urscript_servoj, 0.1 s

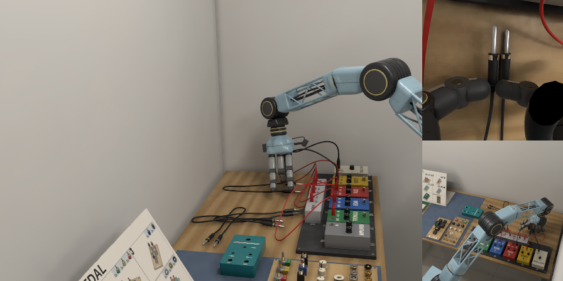R joints 22 48 -2 65 8 81 -127, 782 -280 31, -18 20 -96, -17 96 23, 5, tips 0 -15 159, 30 98 176, 0 13 161, -30 103 174. Torso joints 321. Base. Camera 241 1500 722, 41 -87 -27, -91 -41 -5
servoj([0.3892, 0.8430, -0.0384, 1.1347, 0.1375, 1.4164, -2.2211])
rq_move(247)
set_thumb([0.000, -0.015, 0.159])
set_index([0.030, 0.098, 0.176])
set_middle([0.000, 0.013, 0.161])
set_ring([-0.030, 0.103, 0.174])
set_torso([0.321])
set_base([0.000, 0.000, 0.0000])

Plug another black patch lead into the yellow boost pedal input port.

servoj([0.3852, 0.8477, -0.0383, 1.1190, 0.1367, 1.4215, -2.2155])
rq_move(255)
set_thumb([0.000, -0.007, 0.154])
set_middle([0.000, 0.002, 0.154])
set_ring([-0.030, 0.108, 0.170])
set_base([0.000, 0.000, 0.0001])
